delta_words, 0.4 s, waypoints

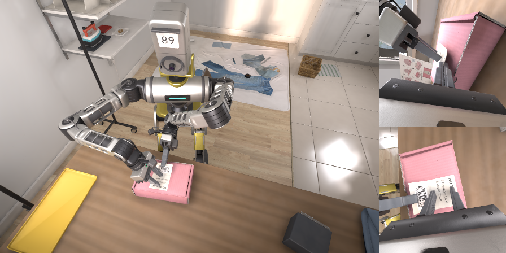R -130 759 363, 49 87 -11, -17 -2 -99, 34. L -115 762 435, -15 35 -92, 6 94 34, 0. Base. Camera 850, 0 76 65, 100 0 0

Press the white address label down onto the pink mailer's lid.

R right 3 down 14 near 1 tipaway 0 close 3 L left 1 up 2 away 1 tipnear 1 open 11 B500500500
